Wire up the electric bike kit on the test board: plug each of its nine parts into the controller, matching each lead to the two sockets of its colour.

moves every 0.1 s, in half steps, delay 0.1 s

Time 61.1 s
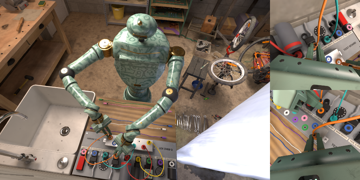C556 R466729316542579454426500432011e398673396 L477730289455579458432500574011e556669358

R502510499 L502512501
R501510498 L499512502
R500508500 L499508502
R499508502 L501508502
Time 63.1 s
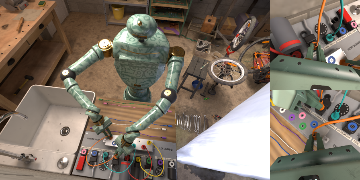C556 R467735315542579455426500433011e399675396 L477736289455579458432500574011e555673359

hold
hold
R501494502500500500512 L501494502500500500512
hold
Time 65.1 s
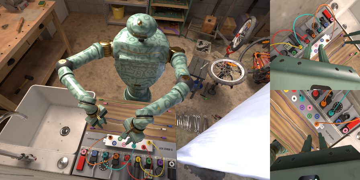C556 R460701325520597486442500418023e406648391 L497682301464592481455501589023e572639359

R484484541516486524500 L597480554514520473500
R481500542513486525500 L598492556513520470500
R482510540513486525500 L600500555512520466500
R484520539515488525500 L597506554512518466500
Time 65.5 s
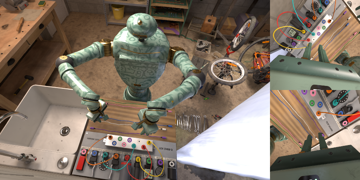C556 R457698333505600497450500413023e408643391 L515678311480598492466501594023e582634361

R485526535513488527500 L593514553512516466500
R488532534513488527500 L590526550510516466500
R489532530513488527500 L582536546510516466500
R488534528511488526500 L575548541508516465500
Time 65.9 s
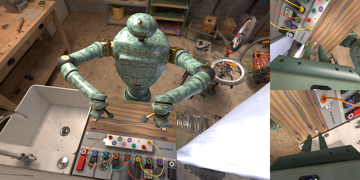C556 R453704341485599507459500409023e411642389 L536681322504600500479501598023e592631365

R488536526511488526500 L568556537506516464500
R491536524510488528500 L561564535506516464500
R491536522508488528500 L552568530505514464500
R491536522508488528500 L546572526505512464500
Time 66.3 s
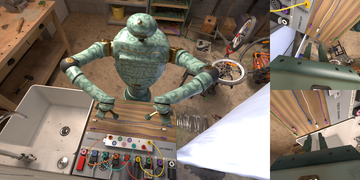C556 R451712346464592512468500405023e417642385 L551693330530595502491501600023e597632365

R491536522508490528500 L541572525503514463500
R492536521506490529500 L539572524500514465500
R492538519506488529500 L539572522500512465500
R495540515507488527500 L535572521500512465500
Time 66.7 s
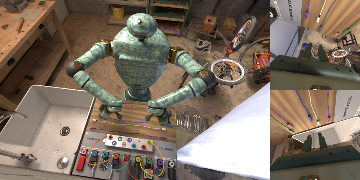C556 R449722351441580513478500403023e428645378 L562711336558581498503500600023e591639361

R496540513505490526500 L530572519498512466500
R497546510505490526500 L525578516497510470500
R498552508503490524500 L519584512497508476500e466568481
R499550504502494515500 L511572505500506487500e483572487
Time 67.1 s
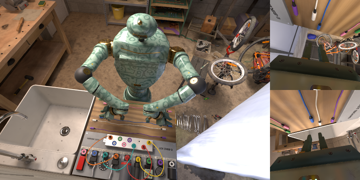C556 R448731354427567511485500401023e437650375 L568727339575566492510500599023e583646358

R501542502e510544495 L503556503e500556492
R501528502e494536498 L499536502
R499516502e492526500 L499520502
R500508500
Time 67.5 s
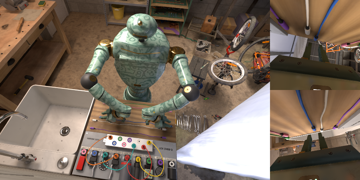C556 R448740354422562510487500401023e440659373 L569740340578562490513500599023e581659356

R500502500
hold
hold
R493508502 L506510500498500499500
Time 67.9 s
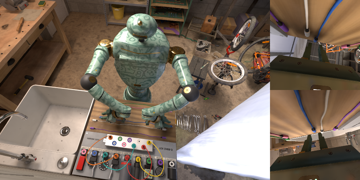C556 R448741354422562510487500401023e440661373 L569741340578562490513500599023e581660356

R488518505 L511520497
R490520505 L511520499
R493516502 L506516500
R498512501 L504512501
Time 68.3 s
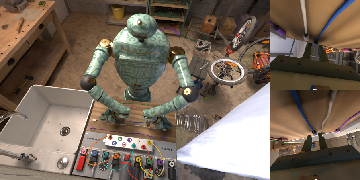C556 R446745355422562510487500401023e438663373 L571744340578562490513500599023e582662356

R500508500 L502508501
R500504500
hold
hold
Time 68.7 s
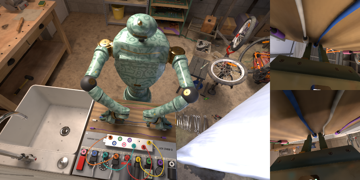C556 R446746355422562510487500401023e438665373 L572746340578562490513500599023e582664356

R499498502499500502477 L499498502500500500477
hold
hold
L500500500
R500496500 L500496500
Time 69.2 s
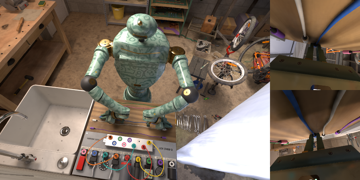C556 R446746355422561510487500401011e439665373 L572746340578562490513500599011e582664356

R502478499499500496500 L496476501499498502500
R502458499498504493500 L492454500500496508500
R499442496498510487500 L488436498501490517500
R498436491498514479500 L485426495503486526500
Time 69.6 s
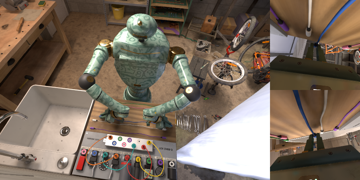C556 R446740354424564511485499401011e437661373 L570739339575565491511501599011e584660356

R499440489495516474500e443462523 L479428492503484532500
R496448486493518473500e444468525 L478434491501484532500
R491454481493520475500e453474524 L474440488499482531500
R488458476493522475500 L471444485499480531500
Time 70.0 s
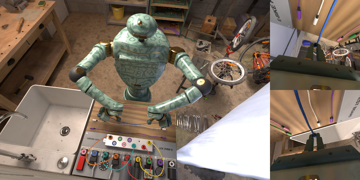C556 R445727351441579517472500404011e426651378 L566724337558581501498501600011e594648359

R483462472492522477500 L464446481497478530500
R476462468490522478500 L457448475496476528500
R473464465489524480500 L454450472494474525500e498490501
R474466461489524480500 L450452471494474525500
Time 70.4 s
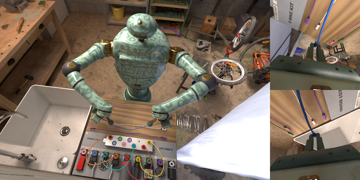C556 R441718344459589520456500410011e417648383 L557712332538592507480500598011e598642362

R473468458489524482500 L449454468493474525500
R469468457488524484500 L446454465491474524500
R468468455486526483500 L442454464489472522500
R468470455486526483500 L440456463489472522500
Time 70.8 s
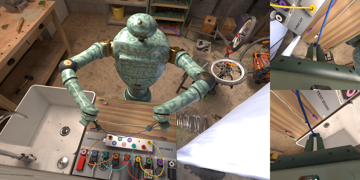C556 R434711334476595518440500420011e412647386 L545701325518598508460500592011e595640362

R466470452484526485500 L437456460487472521500
R469470451484524485500 L434456462485472521500
R474470448482522484500 L428458462483474522500
R480472448480520484500 L422458462480476523500
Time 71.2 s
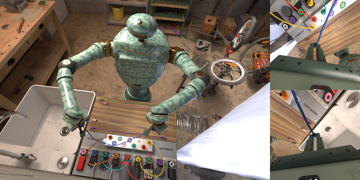C556 R427705323492599511425501434011e411647387 L530692316501600501441500581011e588637361

R487472444475516484500 L412460467479482523500
R496474443474512484500 L402464473478490525500
R508478444474506482500 L398478484478504525500
R523482444472498481500 L399492495478516525500e474510496
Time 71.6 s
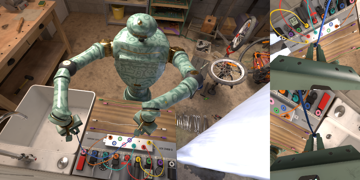C556 R425699311505600493418500443011e411648386 L510684309484598485433500574011e578636360

R538488451474490482500 L401498502480522525500
R546494457474484482500 L401500504480524525500
R549502460476482482500 L403518504482524524500
R550510465479482481500 L413538503485520523500
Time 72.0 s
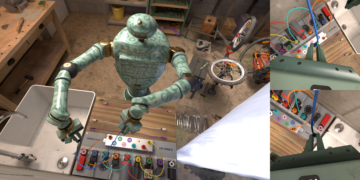C556 R434697299522594474424500435011e412653385 L485684309461589476447500585011e569642359

R550526467479482481500 L437568500486514519500
R544542471479484479500 L461592499489510516500e500560487
R531566480480488482500 L478606498493506510500e503562490
R517582491484494485500e484556510 L490606499496502507500e503562490
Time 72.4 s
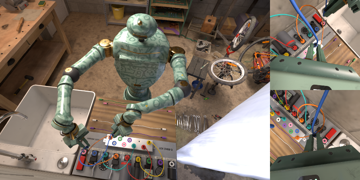C556 R443707292539585464432500427011e412663384 L475703309449582473453500588011e568655356

R507588498489498488500e488554511 L493604502496502505500e502562494
R504584501492498491500e495552509 L496596501496502505500e498558499
R501568502495500494500e498542506 L496578499
R499550502497500497500e501528504 L498558499499500502500
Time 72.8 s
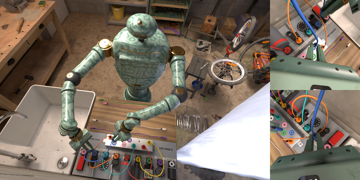C556 R443724292545580459433500426011e410672386 L473722308446579472454500589011e568665356

R499530502 L499534502
R501516502 L501516502
hold
L502502501
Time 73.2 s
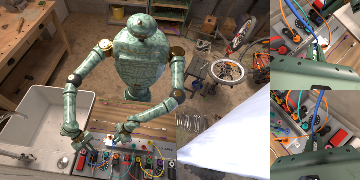C556 R443730292545579458433500426011e411676386 L473729308445579472454500589011e567671356

hold
hold
hold
R502506501 L499502502
R502512501 L499508502
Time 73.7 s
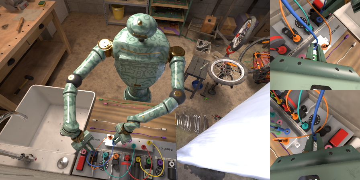C556 R443730292545579459433500426011e411676386 L473729308445579472454500589011e567671356

R502512501 L502510501
R502508501 L502508501
R501508502 L500508500
R499512502 L499512502
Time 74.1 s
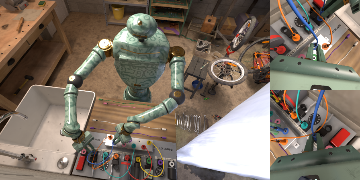C556 R444733292545579459433500426011e412678386 L473731308445579472454500589011e567672356

R499520502 L499520502
R500526500 L501526502
R500536500 L499532502
R502542501 L500538500
